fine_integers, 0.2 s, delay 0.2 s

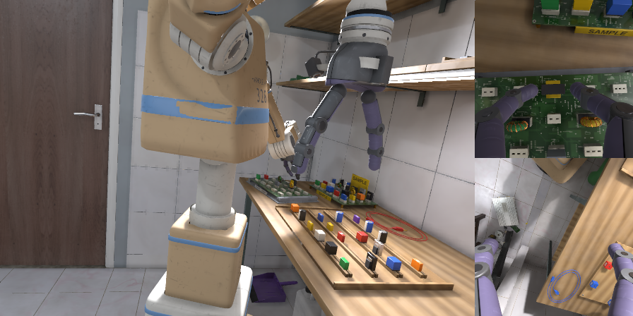R 241 -342 1139, 0 0 -100, 77 64 0, 126, tips 0 -74 146, 0 74 147. L 244 663 880, 43 28 -86, 54 -84 -1, 38, tips 0 27 146, 0 -27 146. Base. Camera 158 -745 1204, -14 97 -19, 98 16 11
24088,-34179,113920,13244,28462,23,12610,0,-7442,14610,0,7368,14672,24352,66300,87989,-27723,-8056,-7619,3755,0,2749,14566,0,-2665,14608,0,0,0

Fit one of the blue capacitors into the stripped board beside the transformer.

24033,-34152,113938,13242,28457,7,12610,0,-7436,14613,0,7360,14675,27009,61889,90893,-27876,-7744,-7760,2561,0,1880,14352,0,-1490,14299,5,8,-1
